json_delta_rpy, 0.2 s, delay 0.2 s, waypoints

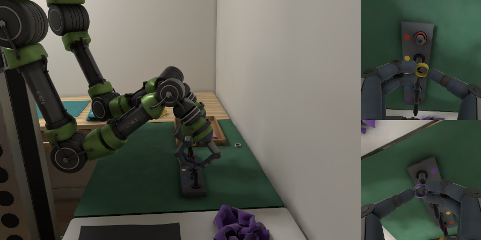R 540 -265 82, 0 0 -100, -96 29 0, 17, tips 0 -18 129, 12 16 131, -12 15 130. L 539 -104 83, 0 0 -100, 100 -2 0, 17, tips 0 20 129, 12 -15 131, -12 -13 131. Base. Camera 465 -1064 509, 3 94 -33, 100 -4 -2

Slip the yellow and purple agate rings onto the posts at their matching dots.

{"right": {"position": {"x": -2.8, "y": -5.6, "z": -4.2}, "rotation": {"roll": -0.1, "pitch": 0.1, "yaw": 0.0}, "grip": 0.02, "thumb": {"thumb_x": 0.0, "thumb_y": 2.5, "thumb_z": -1.0}, "index": {"index_x": 0.0, "index_y": -3.1, "index_z": -1.2}, "middle": {"middle_x": 0.0, "middle_y": -2.2, "middle_z": -1.1}}, "left": {"position": {"x": -4.8, "y": -8.9, "z": -5.7}, "rotation": {"roll": 0.1, "pitch": 0.1, "yaw": -1.5}, "grip": 0.02, "thumb": {"thumb_x": 0.0, "thumb_y": -3.5, "thumb_z": -1.4}, "index": {"index_x": 0.0, "index_y": 4.2, "index_z": -2.0}, "middle": {"middle_x": 0.0, "middle_y": 1.3, "middle_z": -1.1}}, "base": {"forward": -0.1, "left": 0.1, "turn_left": 0.0}}
